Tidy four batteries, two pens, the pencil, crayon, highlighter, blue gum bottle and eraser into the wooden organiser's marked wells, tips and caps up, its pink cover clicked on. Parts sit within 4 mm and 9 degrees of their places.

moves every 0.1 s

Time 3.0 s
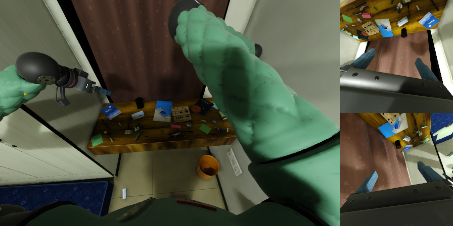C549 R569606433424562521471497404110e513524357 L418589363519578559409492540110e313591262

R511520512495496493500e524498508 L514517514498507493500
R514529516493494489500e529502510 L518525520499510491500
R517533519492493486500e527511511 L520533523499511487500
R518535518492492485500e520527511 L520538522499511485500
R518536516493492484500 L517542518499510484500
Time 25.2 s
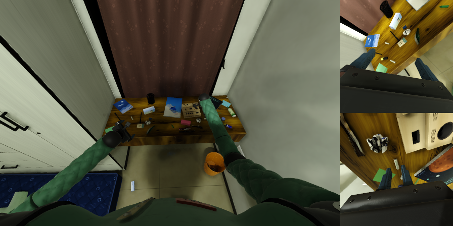C549 R580716428527596501496500600026e586665302 L427678368505565576557560444110e346651228

R496498499501500482500
R496500499501500484500
R498504499500500490500
R499507499500500494500
R500505499
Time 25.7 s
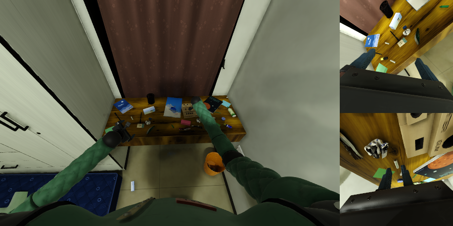C549 R578718428549587502496500600026e584664304 L427678368505565576557560444110e346651228

hold
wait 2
R501499499
R503501499
R506505499
R508510500
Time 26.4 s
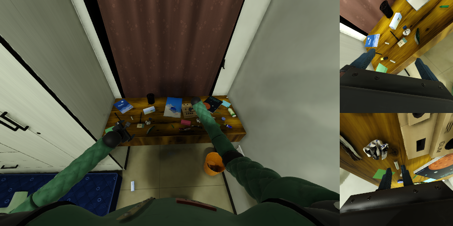C549 R579720428550587502496500600026e584665304 L427678368505565576557560444110e346651228

R509514500
R508513500
R505510499
R502507499
R501505499
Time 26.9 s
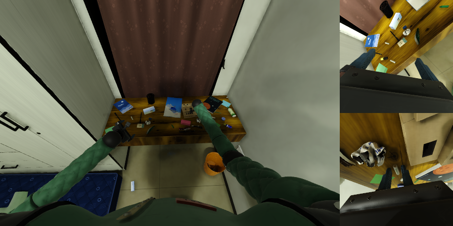C549 R582727428550587502496500600026e584664304 L427678368505565576557560444110e346651228

R501502499
hold
R501501499500500500474
hold
hold
hold
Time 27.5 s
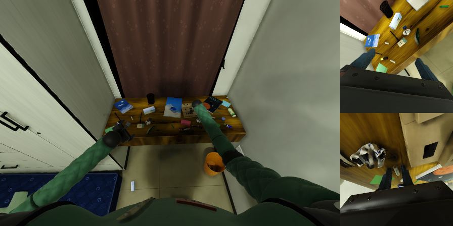C549 R582727428550587502496500600026e584664305 L427678368505565576557560444110e346651229

hold
hold
hold
hold
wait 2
R501493498
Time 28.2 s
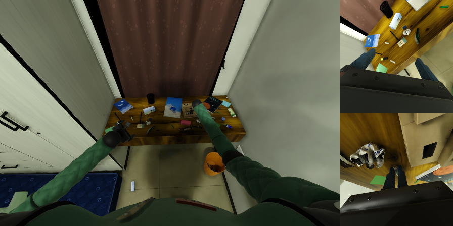C549 R582727428550587502496500600009e584664305 L427678368505565576557560444110e346651228

R501485498
R501472499
R501463499e501497504
R500459499501500501500e501497504
R498461500502500503500
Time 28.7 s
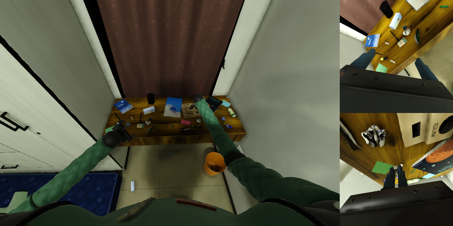C549 R581710428549587503496499600009e586664304 L427678368505565576557560444110e346651228

R495469502505502508500
R491479503508504513500
R488490503509504515500
R487496503509504516500
R486499503509504516500
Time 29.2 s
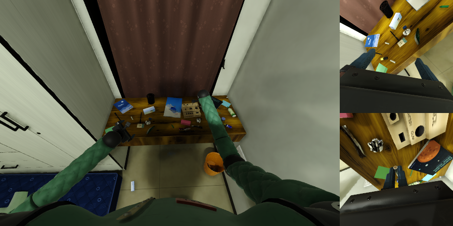C549 R575703430526596514505484599009e584667300 L427678368505565576557560444110e346651228

R486499504509505516500
R487499503508505517500
R487498503508505517500
R487498503507504517500
R487499503507504518500e481505495
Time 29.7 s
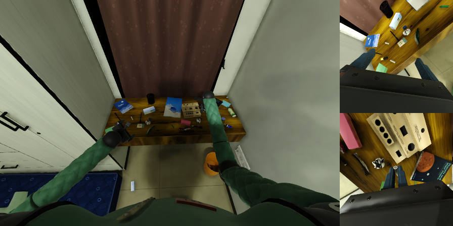C549 R568703432497596527520474595009e578672294 L427678368505565576557560444110e346651228

R486497504506504518500
R486497503506505517500
R487497502505505517500
R487497502505504518500
R487496503504503518500
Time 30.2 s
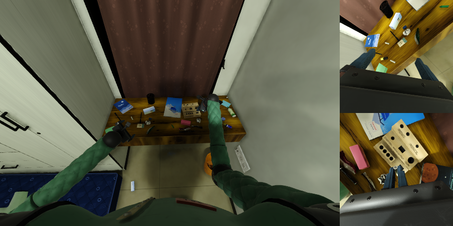C549 R561702434471589536535474590009e569675290 L427678368505565576557560444110e346651228

R488497503503503519500
R487496503503503519500e481500503
R488496502503503519500
R486495502502503519500
R488495502502502518500
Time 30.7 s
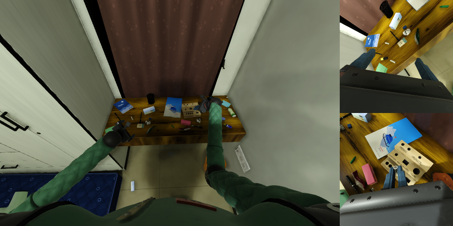C549 R553700436445572543548485587009e560675289 L427678368505565576557560444110e346651228

R488496502501502519500
R489498502501502519500
R490505501501501516500
R493512500500500512500e491496508
R497517500500500506500
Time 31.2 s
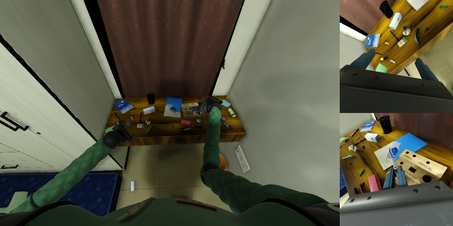C549 R547703438426550545552500585009e554674291 L427678368505565576557560444110e346651229

R499518500
R501514498
R501508498
R501504499
R501502499
